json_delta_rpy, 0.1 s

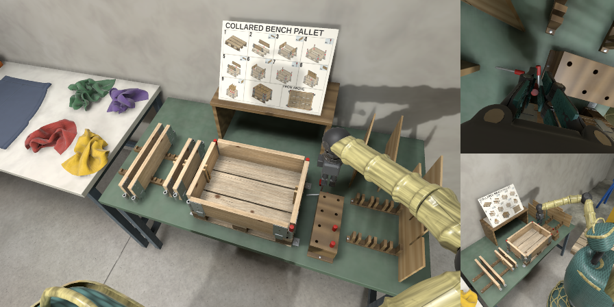R 745 -378 114, -1 -6 -100, -99 12 0, 14. Base. Camera 139 -233 1062, 57 22 -79, 22 -97 -11

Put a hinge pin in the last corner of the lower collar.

{"arm": {"position": {"x": -7.6, "y": 5.7, "z": -1.8}, "grip": 0.09}}
